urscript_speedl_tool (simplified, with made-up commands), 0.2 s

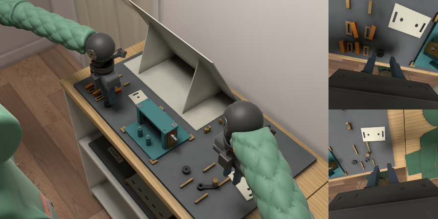R 163 861 578, 0 100 0, 61 0 -79, 23. L -197 966 970, 0 100 0, 61 -1 -79, 39. Camera 1033, -1 73 68, 100 1 0

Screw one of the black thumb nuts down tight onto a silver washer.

right: speedl(in_tool([0.001, -0.002, 0.000, 0.00, 0.00, 0.00]), a=5)
right: rq_move(203)
left: speedl(in_tool([-0.009, -0.033, 0.052, 0.00, 0.00, 0.00]), a=5)
left: rq_move(165)
